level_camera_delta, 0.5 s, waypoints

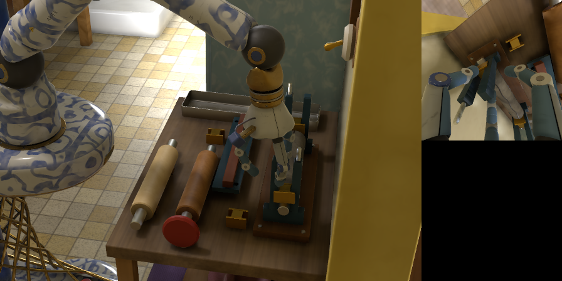R 112 704 977, 11 99 -2, -31 5 95, 49, tips 0 -33 146, 28 16 146, -28 16 146. Base. Camera 840, 0 55 84, 100 0 0

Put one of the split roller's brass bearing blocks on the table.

R502538501500499500499t500500500i500500500m500500500
